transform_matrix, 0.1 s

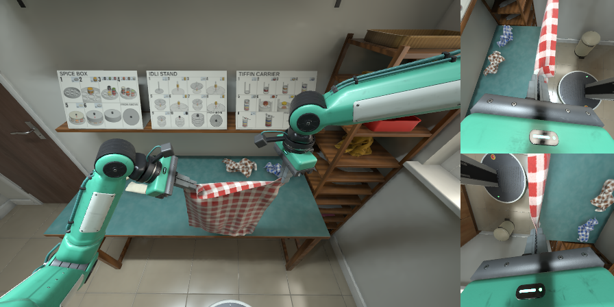R 445 -158 1303, 0 0 -100, 97 26 0, 2. L 443 118 1270, 21 -64 -74, -97 -3 -25, 2. Base. Head 0 42. Camera 139 0 1675, 74 0 -67, 0 -100 0
right matrix: -0.261 0.965 0.004 0.445 0.965 0.261 0.003 -0.158 0.002 0.004 -1.000 1.303; gripper: 0.002
left matrix: -0.139 -0.967 0.214 0.443 -0.769 -0.030 -0.638 0.118 0.624 -0.253 -0.740 1.270; gripper: 0.002
base: 0.000 0.000 0.000
head: 0.000 0.732

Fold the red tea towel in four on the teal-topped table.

right matrix: -0.261 0.965 0.003 0.445 0.965 0.261 0.001 -0.158 0.000 0.003 -1.000 1.288; gripper: 0.000
left matrix: -0.138 -0.967 0.213 0.443 -0.770 -0.031 -0.637 0.118 0.623 -0.252 -0.741 1.255; gripper: 0.000
